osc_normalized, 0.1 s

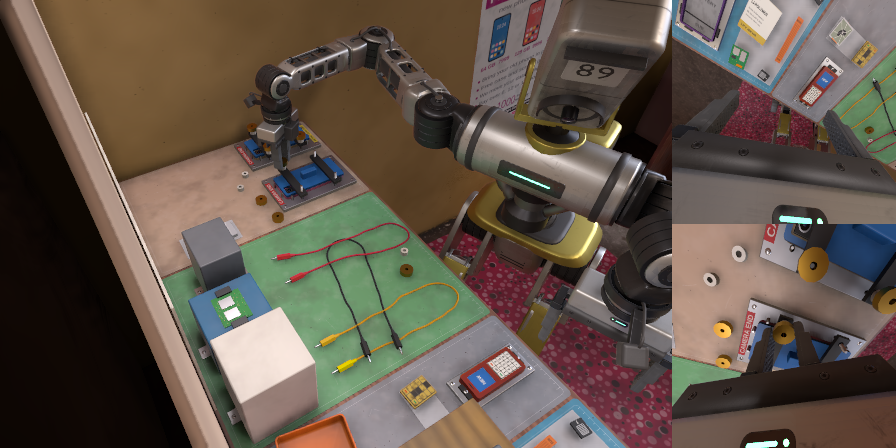R 182 -548 59, 0 0 -100, -98 -22 0, 26. L 380 200 217, 0 0 -100, 0 -100 0, 110. Base. Camera 840 138 794, -55 -43 -71, -62 79 -1

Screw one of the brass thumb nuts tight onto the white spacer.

[0.003, 0.002, 0.005, 0.000, -0.001, -0.325, 1.00, 0.000, 0.000, 0.000, 0.000, 0.000, 0.000, -1.00, 0.000, 0.000, 0.000]
